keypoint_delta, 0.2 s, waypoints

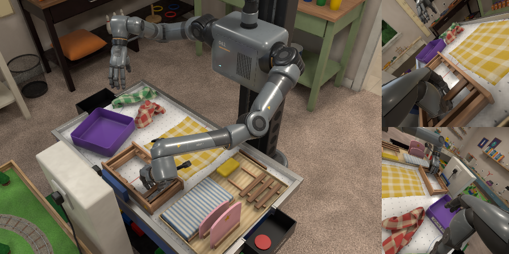R -319 876 1235, 1 100 0, -18 0 -98, 96, tips 17 -13 122, 29 106 123, 6 107 125, -18 107 121. L -165 1024 774, 0 100 -1, 61 0 -79, 16, tips 17 -31 123, 25 -64 124, 6 -62 124, -14 -58 121. Base. Camera 1070, -3 69 72, 100 4 0

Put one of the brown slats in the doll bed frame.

R500500500t500500500i500500500m500500500r500500500 L500505500491500512509500488t501488496i500506498m500503499r500502500
